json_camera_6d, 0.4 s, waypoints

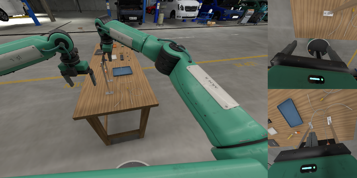R -164 -207 621, -8 56 82, 4 83 -56, 0. L -271 -29 478, 0 72 69, 100 -4 5, 110. Camera 536, 0 -72 -69
{"right": {"position": [-0.164, -0.207, 0.621], "rotation": [0.996, 0.015, 0.088, 0.037, 0.828, -0.560], "gripper": 0.000}, "left": {"position": [-0.271, -0.029, 0.478], "rotation": [-0.062, -0.691, 0.721, 0.998, -0.042, 0.046], "gripper": 0.110}}

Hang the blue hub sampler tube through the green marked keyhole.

{"right": {"position": [-0.174, -0.208, 0.619], "rotation": [0.993, -0.035, 0.112, 0.092, 0.829, -0.552], "gripper": 0.000}, "left": {"position": [-0.271, -0.029, 0.478], "rotation": [-0.062, -0.691, 0.720, 0.998, -0.041, 0.046], "gripper": 0.110}}
